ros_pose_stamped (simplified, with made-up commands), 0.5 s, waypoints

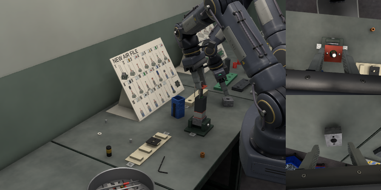R 313 -386 79, -35 -14 -93, 39 -92 0, 61. L 364 -119 202, -34 7 -94, 19 98 0, 37. Base. Camera 77 1126 721, 36 -84 -41, -92 -39 -2
right_pose: {position: {x: 0.3129, y: -0.3861, z: 0.0787}, orientation: {x: 0.962, y: 0.196, z: -0.188, w: 0.037}}
right_gripper: {position: 0.0608}
left_pose: {position: {x: 0.3639, y: -0.1188, z: 0.2024}, orientation: {x: -0.092, y: -0.980, z: -0.017, w: 0.175}}
left_gripper: {position: 0.0371}
base: {forward: 0.0000, left: 0.0000, turn_left: 0.000}

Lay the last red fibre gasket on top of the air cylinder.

right_pose: {position: {x: 0.3128, y: -0.3860, z: 0.0788}, orientation: {x: 0.962, y: 0.198, z: -0.188, w: 0.034}}
left_pose: {position: {x: 0.3639, y: -0.1188, z: 0.1944}, orientation: {x: -0.092, y: -0.980, z: -0.016, w: 0.173}}
left_gripper: {position: 0.0337}
